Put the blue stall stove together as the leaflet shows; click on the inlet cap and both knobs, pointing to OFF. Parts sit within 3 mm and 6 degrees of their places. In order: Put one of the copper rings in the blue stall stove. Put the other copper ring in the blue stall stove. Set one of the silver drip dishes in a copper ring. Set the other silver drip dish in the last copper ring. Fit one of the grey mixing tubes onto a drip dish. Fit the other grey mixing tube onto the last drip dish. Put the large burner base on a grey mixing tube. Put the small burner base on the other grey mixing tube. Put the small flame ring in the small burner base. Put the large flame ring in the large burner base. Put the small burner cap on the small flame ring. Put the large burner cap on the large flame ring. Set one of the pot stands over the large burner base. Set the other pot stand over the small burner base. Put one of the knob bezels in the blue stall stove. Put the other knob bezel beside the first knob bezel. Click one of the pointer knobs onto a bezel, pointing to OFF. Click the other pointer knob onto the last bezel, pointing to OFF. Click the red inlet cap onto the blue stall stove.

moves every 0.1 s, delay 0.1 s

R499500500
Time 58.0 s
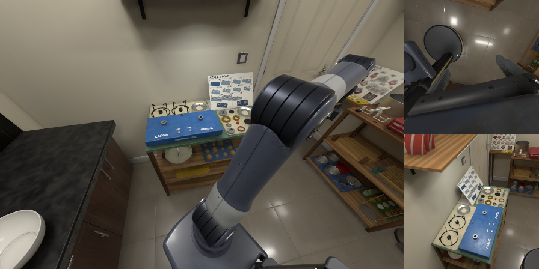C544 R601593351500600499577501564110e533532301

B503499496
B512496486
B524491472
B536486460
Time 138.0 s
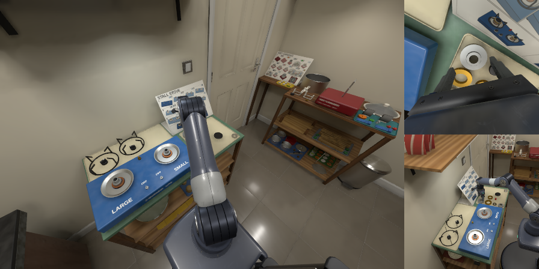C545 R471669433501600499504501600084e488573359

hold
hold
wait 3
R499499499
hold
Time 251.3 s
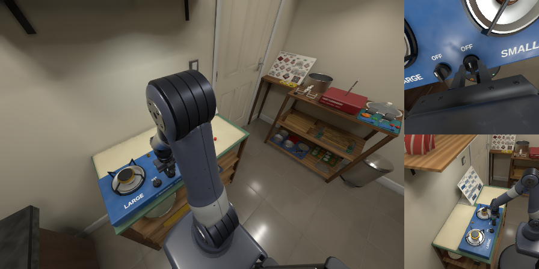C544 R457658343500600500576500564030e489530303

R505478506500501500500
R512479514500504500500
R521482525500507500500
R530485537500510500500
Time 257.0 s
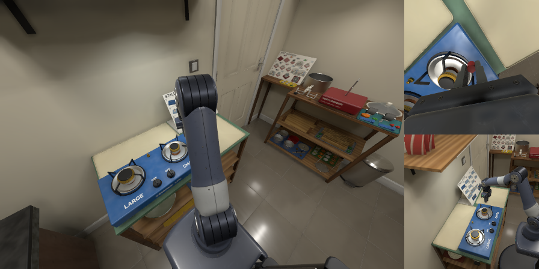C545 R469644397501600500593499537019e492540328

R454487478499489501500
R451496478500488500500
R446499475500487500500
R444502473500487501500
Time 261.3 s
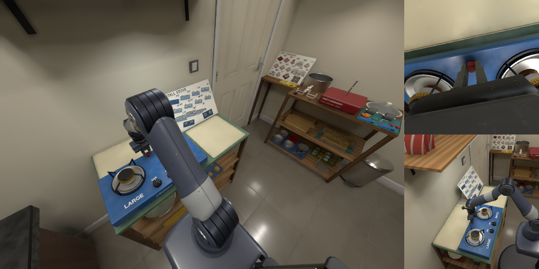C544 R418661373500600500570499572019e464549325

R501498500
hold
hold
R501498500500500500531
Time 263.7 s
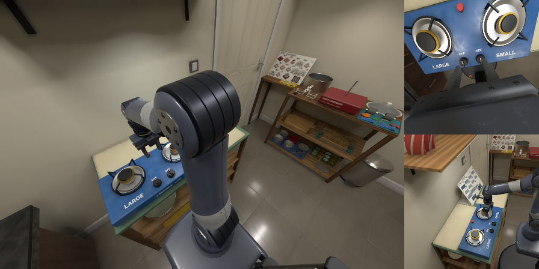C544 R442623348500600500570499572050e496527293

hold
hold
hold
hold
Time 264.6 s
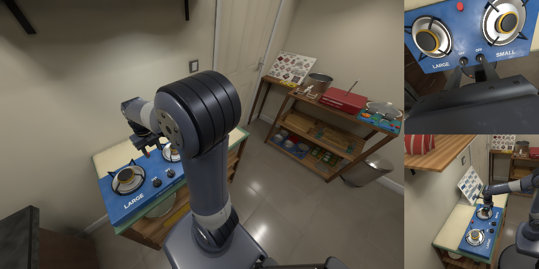C544 R442623348501600500570499572050e496527293

done
